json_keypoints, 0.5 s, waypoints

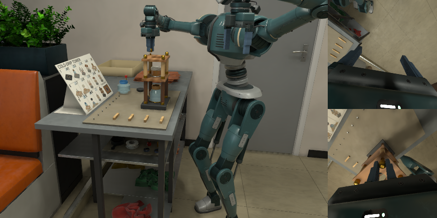R 394 -259 324, 0 0 -100, -86 -50 0, 19. L 290 420 413, 0 0 -100, 0 100 0, 110. Base. Camera 877 1257 534, -33 -88 -34, -94 35 2
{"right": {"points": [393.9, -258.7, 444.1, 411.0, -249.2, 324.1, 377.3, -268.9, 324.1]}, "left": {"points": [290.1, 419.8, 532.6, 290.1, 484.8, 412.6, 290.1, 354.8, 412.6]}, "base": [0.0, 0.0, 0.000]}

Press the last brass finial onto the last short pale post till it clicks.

{"right": {"points": [392.5, -258.1, 440.3, 401.8, -253.9, 320.3, 384.5, -264.0, 320.3]}, "base": [0.0, 0.1, 0.000]}
